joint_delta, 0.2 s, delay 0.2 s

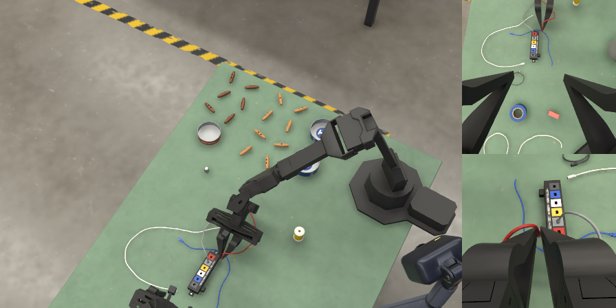R joints 47 23 102 52 36 94, 334 -34 49, -4 64 -77, 100 8 1, 4. L joints 36 -10 107 26 62 122, 319 186 226, 7 -52 -85, -100 -8 -4, 66. Camera -81 549 1842, 28 -41 -87, -84 -55 0

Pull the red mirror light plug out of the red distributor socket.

R516488562557460440496
